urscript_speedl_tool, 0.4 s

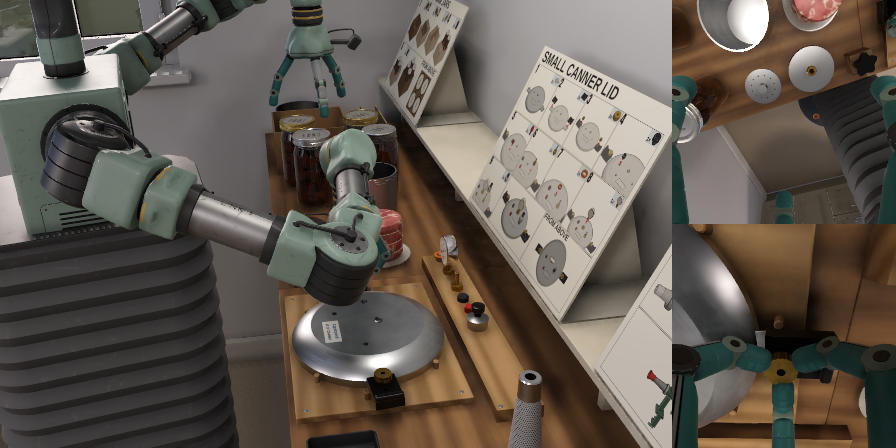R 0 639 1121, 1 100 1, 37 -1 93, 19, tips 0 -19 131, 15 7 132, -15 8 131. L -66 374 1377, 0 100 0, 29 0 -96, 142, tips 0 82 147, 71 -41 147, -71 -41 147. Base. Camera 673, -2 43 90, 100 5 0

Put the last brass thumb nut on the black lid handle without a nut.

speedl(in_tool([-0.001, -0.002, 0.000, 0.00, 0.01, -1.18]), a=5) # right
rq_move(211) # right
set_thumb([0.000, -0.016, 0.002]) # right
set_index([0.020, 0.009, 0.007]) # right
set_middle([-0.014, 0.012, 0.004]) # right
speedl(in_tool([0.000, 0.000, 0.000, 0.00, 0.00, 0.00]), a=5) # left
rq_move(0) # left
set_thumb([0.000, 0.000, 0.000]) # left
set_index([0.000, 0.000, 0.000]) # left
set_middle([0.000, 0.000, 0.000]) # left
set_base([0.000, 0.000, 0.000])
